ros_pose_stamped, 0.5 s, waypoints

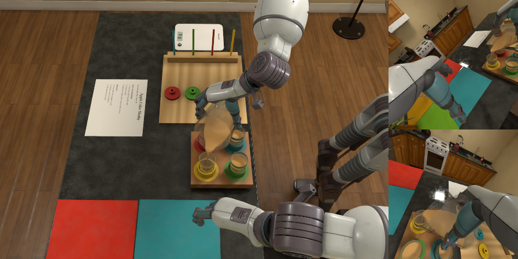R 656 268 211, 2 12 -99, 97 -23 -1, 104, tips 21 -10 153, 30 115 155, 6 113 155. L 599 639 296, -1 -1 -100, -95 32 0, 119, tips 21 14 152, 30 -130 154, 6 -130 154. Base. Camera 660 901 1125, 6 -54 -84, -99 -12 1
right_pose: {position: {x: 0.6563, y: 0.2679, z: 0.2107}, orientation: {x: -0.783, y: -0.619, z: -0.046, w: 0.040}}
right_gripper: {position: 0.1040}
right_thumb: {thumb_x: 0.0215, thumb_y: -0.0103, thumb_z: 0.1529}
right_index: {index_x: 0.0298, index_y: 0.1151, index_z: 0.1546}
right_middle: {middle_x: 0.0058, middle_y: 0.1132, middle_z: 0.1553}
left_pose: {position: {x: 0.5989, y: 0.6387, z: 0.2961}, orientation: {x: 0.585, y: -0.811, z: 0.001, w: 0.004}}
left_gripper: {position: 0.1190}
left_thumb: {thumb_x: 0.0214, thumb_y: 0.0135, thumb_z: 0.1519}
left_index: {index_x: 0.0299, index_y: -0.1296, index_z: 0.1536}
left_middle: {middle_x: 0.0058, middle_y: -0.1301, middle_z: 0.1545}
base: {forward: 0.0000, left: 0.0000, turn_left: 0.000}

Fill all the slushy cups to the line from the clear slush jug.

right_pose: {position: {x: 0.6555, y: 0.2690, z: 0.2103}, orientation: {x: -0.783, y: -0.619, z: -0.044, w: 0.040}}
right_gripper: {position: 0.0893}
right_thumb: {thumb_x: 0.0226, thumb_y: 0.0196, thumb_z: 0.1575}
right_index: {index_x: 0.0301, index_y: 0.0867, index_z: 0.1546}
right_middle: {middle_x: 0.0059, middle_y: 0.1041, middle_z: 0.1549}
left_pose: {position: {x: 0.5981, y: 0.6391, z: 0.2967}, orientation: {x: 0.585, y: -0.811, z: 0.001, w: 0.004}}
base: {forward: -0.0005, left: 0.0004, turn_left: 0.000}
